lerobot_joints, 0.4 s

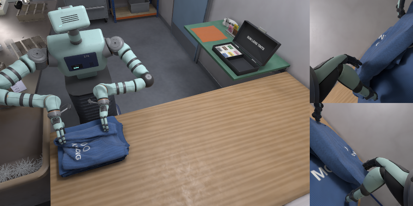R joints 82 71 -83 129 37 -84 123, 554 -176 93, 44 2 -90, 90 3 44, 78, tips 13 -8 104, 18 83 105, 3 83 105. L joints 71 41 -63 120 41 -108 116, 551 43 93, 45 -4 -89, -89 6 -45, 79, tips 13 9 103, 18 -83 105, 3 -83 105. Torso joints 174. Base. Camera 1201 66 985, -61 25 -75, 35 94 3
{"right_j1.pos": 82.3, "right_j2.pos": 70.5, "right_j3.pos": -82.7, "right_j4.pos": 129.1, "right_j5.pos": 36.5, "right_j6.pos": -84.0, "right_j7.pos": 122.8, "right_grip.pos": 97, "right_thumb_x.pos": 12.7, "right_thumb_y.pos": -7.6, "right_thumb_z.pos": 103.6, "right_index_x.pos": 17.7, "right_index_y.pos": 83.1, "right_index_z.pos": 105.1, "right_middle_x.pos": 3.2, "right_middle_y.pos": 82.8, "right_middle_z.pos": 105.1, "left_j1.pos": 70.5, "left_j2.pos": 40.6, "left_j3.pos": -63.1, "left_j4.pos": 120.0, "left_j5.pos": 41.3, "left_j6.pos": -107.7, "left_j7.pos": 115.6, "left_grip.pos": 98, "left_thumb_x.pos": 12.7, "left_thumb_y.pos": 8.7, "left_thumb_z.pos": 103.4, "left_index_x.pos": 17.7, "left_index_y.pos": -83.2, "left_index_z.pos": 105.1, "left_middle_x.pos": 3.4, "left_middle_y.pos": -83.2, "left_middle_z.pos": 104.8, "t1.pos": 174.0, "forward.pos": 0.0, "left.pos": 0.0, "turn_left.pos": 0.0}

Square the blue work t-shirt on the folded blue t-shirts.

{"right_j1.pos": 88.2, "right_j2.pos": 71.1, "right_j3.pos": -83.4, "right_j4.pos": 126.5, "right_j5.pos": 49.5, "right_j6.pos": -80.1, "right_j7.pos": 116.3, "right_grip.pos": 93, "right_thumb_x.pos": 13.1, "right_thumb_y.pos": -5.3, "right_thumb_z.pos": 104.2, "right_index_x.pos": 17.7, "right_index_y.pos": 83.1, "right_index_z.pos": 105.1, "right_middle_x.pos": 3.1, "right_middle_y.pos": 83.3, "right_middle_z.pos": 105.4, "left_j1.pos": 73.0, "left_j2.pos": 39.5, "left_j3.pos": -59.2, "left_j4.pos": 117.2, "left_j5.pos": 54.3, "left_j6.pos": -110.9, "left_j7.pos": 113.6, "left_grip.pos": 93, "left_thumb_x.pos": 12.7, "left_thumb_y.pos": 4.7, "left_thumb_z.pos": 104.1, "left_index_x.pos": 17.6, "left_index_y.pos": -83.1, "left_index_z.pos": 105.1, "left_middle_x.pos": 3.4, "left_middle_y.pos": -83.1, "left_middle_z.pos": 104.8, "t1.pos": 175.1, "forward.pos": 0.1, "left.pos": 0.1, "turn_left.pos": 0.0}
